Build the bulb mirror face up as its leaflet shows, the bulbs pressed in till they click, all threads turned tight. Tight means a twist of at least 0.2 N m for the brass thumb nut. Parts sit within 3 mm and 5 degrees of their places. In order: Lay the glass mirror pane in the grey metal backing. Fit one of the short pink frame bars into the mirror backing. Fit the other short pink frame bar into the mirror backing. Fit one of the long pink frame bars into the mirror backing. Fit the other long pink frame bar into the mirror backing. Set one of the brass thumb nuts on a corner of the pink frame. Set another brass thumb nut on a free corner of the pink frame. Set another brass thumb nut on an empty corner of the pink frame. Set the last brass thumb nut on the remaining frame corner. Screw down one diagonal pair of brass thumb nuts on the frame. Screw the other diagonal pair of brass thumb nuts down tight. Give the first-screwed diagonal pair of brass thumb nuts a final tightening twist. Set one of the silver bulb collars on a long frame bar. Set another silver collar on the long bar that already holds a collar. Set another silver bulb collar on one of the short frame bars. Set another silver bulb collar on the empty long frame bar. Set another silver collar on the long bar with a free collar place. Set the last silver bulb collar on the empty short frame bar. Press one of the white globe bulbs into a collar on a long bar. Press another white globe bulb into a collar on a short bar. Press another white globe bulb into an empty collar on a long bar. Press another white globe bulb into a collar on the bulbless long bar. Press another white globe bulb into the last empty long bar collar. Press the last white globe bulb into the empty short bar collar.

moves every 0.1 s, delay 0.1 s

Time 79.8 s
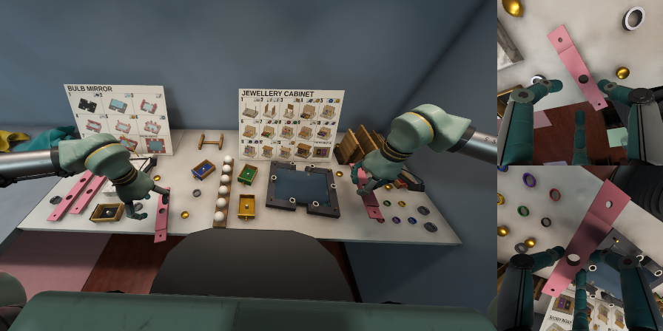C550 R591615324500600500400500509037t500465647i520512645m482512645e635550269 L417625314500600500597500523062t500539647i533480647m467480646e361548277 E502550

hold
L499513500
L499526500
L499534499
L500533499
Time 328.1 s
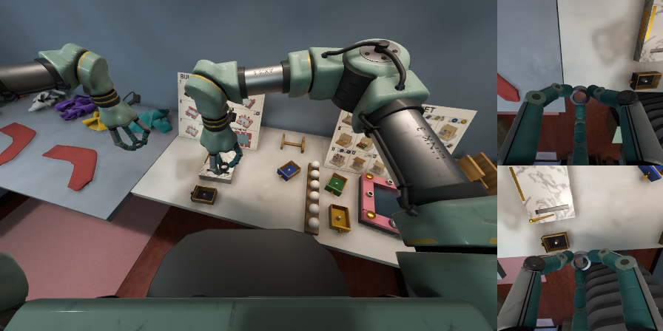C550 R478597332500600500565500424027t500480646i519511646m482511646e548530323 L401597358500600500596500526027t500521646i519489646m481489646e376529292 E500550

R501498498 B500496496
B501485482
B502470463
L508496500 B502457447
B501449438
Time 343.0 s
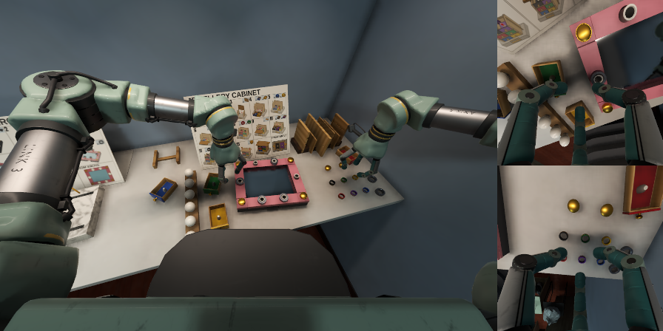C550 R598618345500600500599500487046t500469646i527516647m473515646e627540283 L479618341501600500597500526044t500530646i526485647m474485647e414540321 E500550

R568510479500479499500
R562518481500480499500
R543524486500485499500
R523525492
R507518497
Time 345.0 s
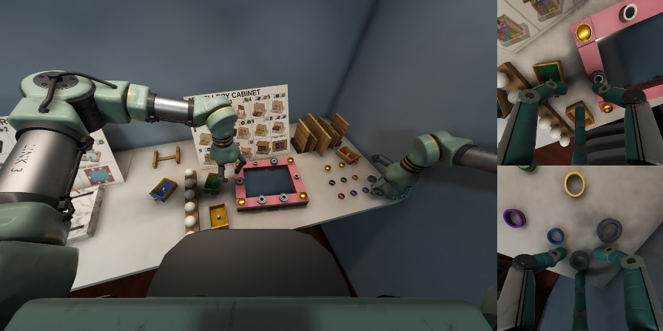C550 R628641334500600500599500517046t500469646i527516646m473515646e635551270 L479618341501600500597500526044t500530646i526485647m474485647e414540321 E500550

hold
Rt500504500i496497500m503498500
hold
Rt500504500m503498500
Rt500504500i496498500m504498500
Rt500504500i496498500
Rt500504500i496498500m503498500
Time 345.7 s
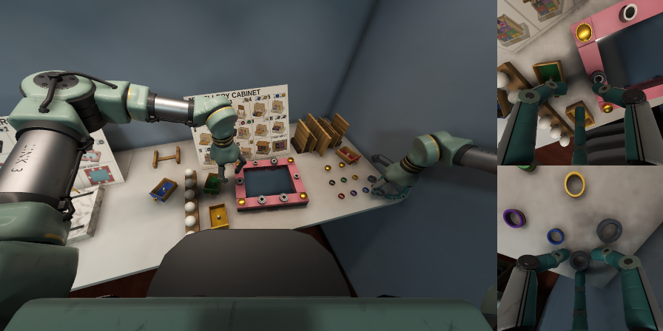C550 R628641334500600500599500517038t500473646i523513646m477513646e635551270 L479618341501600500597500526044t500530646i526485647m474485647e414540321 E500550

Rt500504500i496498500m504498500
Rt500504500i496498500
Rt500505500i496498500m504498500
Rt500502499i497498499m502499499
Rt500504498i493496497m507496497
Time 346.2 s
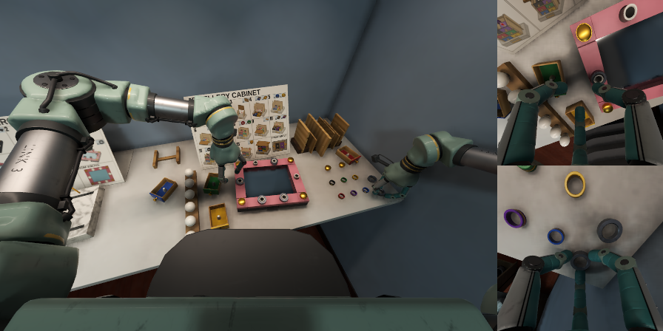C550 R628640334500600500599500517029t500478647i520512647m480512647e635551270 L479618341501600500597500526044t500530646i526485647m474485647e414540321 E500550

Rt500506497i491495496m508495496
Ri492495496
hold
hold
R499485499t500505498 L480499489
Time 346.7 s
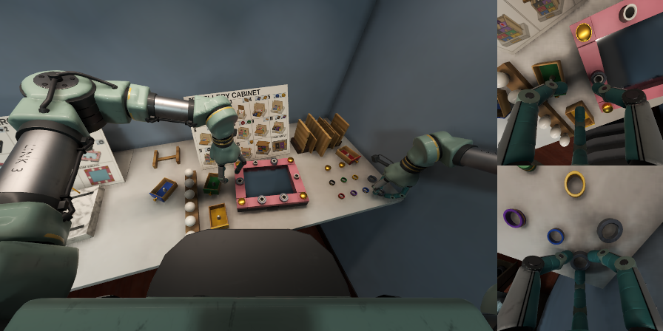C550 R628641334500600500599500517027t500479646i518511646m481511646e635551270 L479618341501600500597500525044t500530646i526485647m474485647e414540321 E500550

R498470499e500486498 L460499479
R493450501 L443499471
R485440502 L440499469
R469443506500499500500 L456499476
R455455510
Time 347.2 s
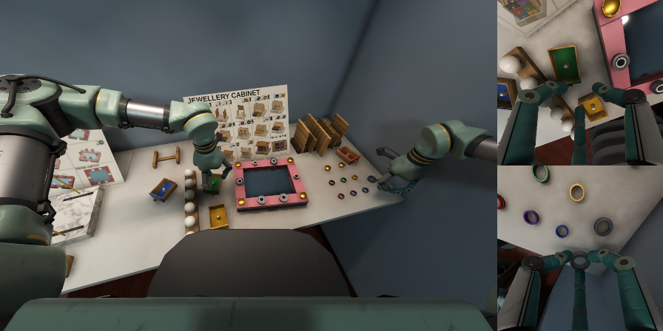C550 R625627335500600501599500517027t500479646i518511646m481510646e636544268 L463619333501600500597499526044t500530646i526485647m474485647e396539313 E500550

R442470513 L492499495
R436481515499499500500
R432487516
R430490515500498500500
R428490515
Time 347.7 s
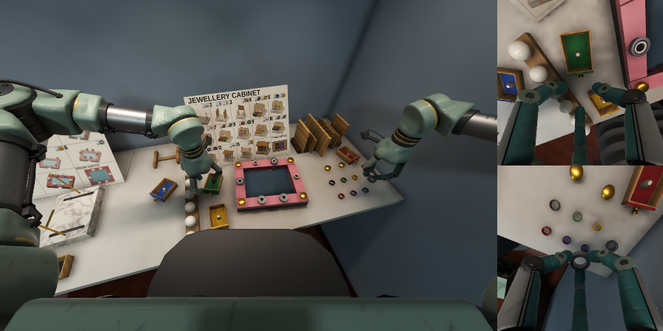C550 R602616341500600500598500519027t500479646i518511646m481510646e629539279 L459619331500600500597500525044t500530646i526485647m474485647e394539312 E500550

R429491514e468491544
R429492515500499500500e464491545
R430493515500498500500i494495497m508497497e461491544
R429492515
R430492515
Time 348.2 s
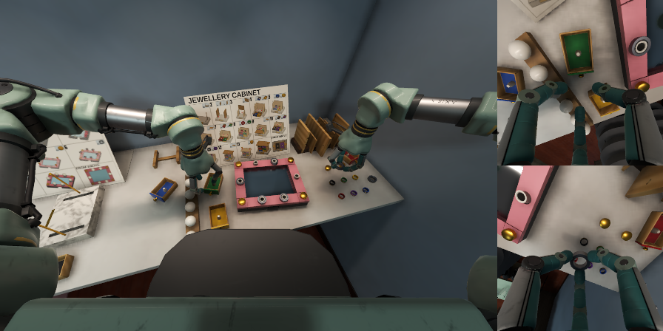C550 R577613347501600500598499520027t500479646i518511646m481511646e619536293 L459618331500600500597500526044t500530646i526485647m474485647e394539312 E500550

R429492515500499501500
R430492515500499501500
R430493515500498501500
R430492516
R430493515
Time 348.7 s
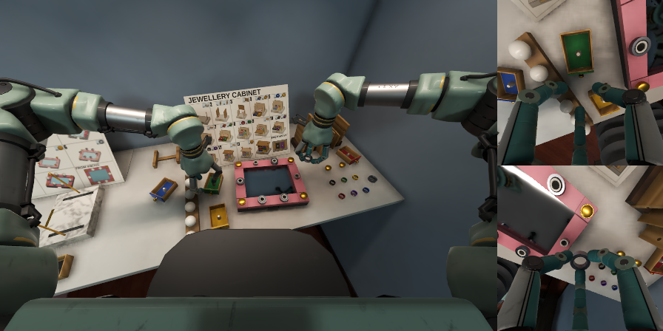C550 R549611353500600500597500522027t500479646i519510646m481511646e601534309 L460618331501600500597500526044t500530646i526485647m474485647e395539312 E500550

R430493515501499500500
R430494515501499500500
R430496515501498500500
R433504514
R439513513i493497497m507496497
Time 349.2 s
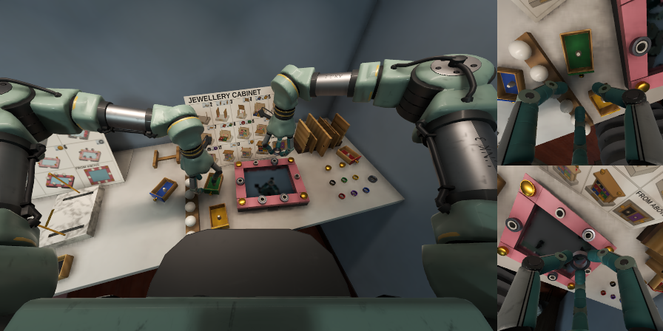C550 R522609360501600500597499524027t500479646i519510646m481511646e577534320 L460618331501600500597499526044t500530646i526485647m474485647e395539311 E500550

R457521509500499501500
R477523504
R493517500
R500509499
hold
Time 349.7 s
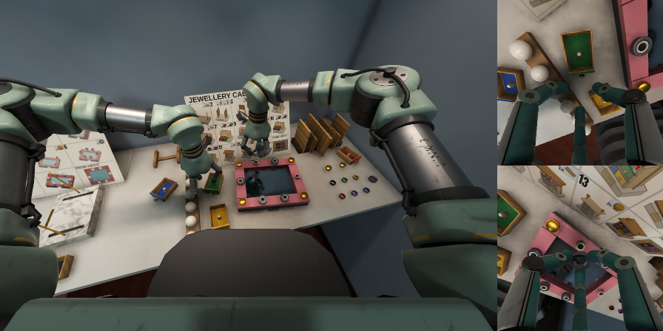C550 R505616364500600499597500525027t500479646i519511646m481511646e562540324 L460618331501600500597499526044t500530646i526485647m474485647e395539311 E500550

R501500499501500500500
R501499499
hold
hold
hold
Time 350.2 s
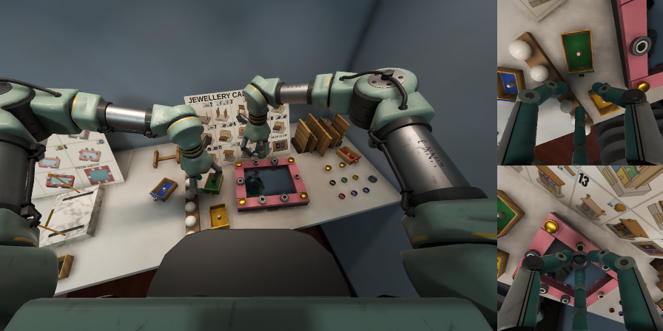C550 R505617364500600500597500525027t500479646i519511646m481511646e561541324 L460618331501600500597499526044t500530646i526485647m474485647e395539311 E500550

R501498498
R502498498 L502498499
hold
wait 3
R501513498
R501526498
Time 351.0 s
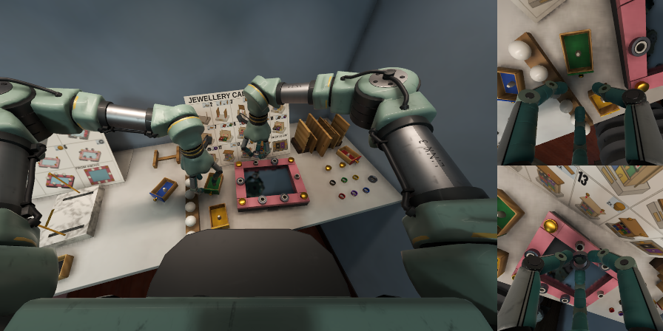C550 R506617364500600500597500525027t500479646i519511646m481511646e562541324 L460618331501600500597499526044t500530646i526485647m474485647e395539312 E500550

R501533498i494495498
R501529499
R501522499
R501517498
R501511498
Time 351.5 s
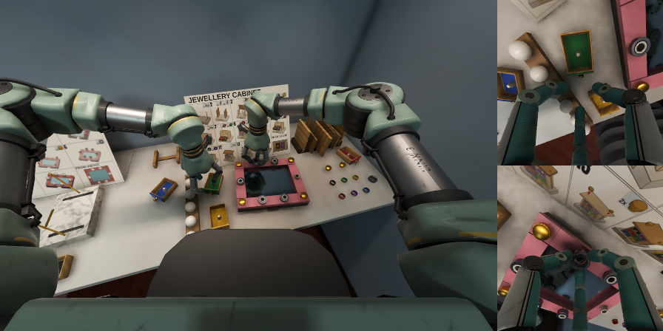C550 R506629364500600500597500525027t500479646i519511647m481511646e561548325 L460618331501600500597499526044t500530646i526485647m474485647e395539311 E500550

hold
hold
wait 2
Rt500503499i496498499m504498499
Rt500499500i499500500m501500500
Rt500498500i501501500m499501500
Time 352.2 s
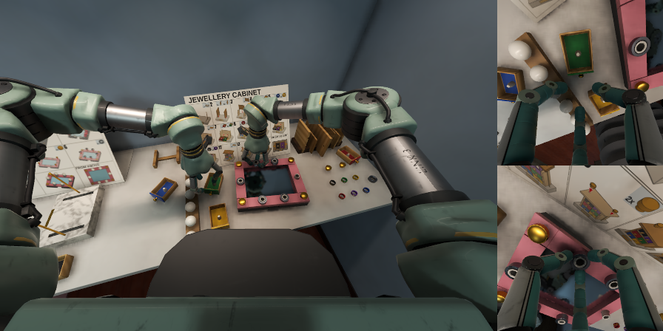C550 R506630364500600500597500525027t500478646i519511647m481511646e561549325 L460618331501600500597499526044t500530646i526485647m474485647e395539312 E500550

Rt500497500i503501500m498501500
Rt500497500i504502500m497502500
Rt500495500i507504500m495503500
Rt500495500
Ri503502500
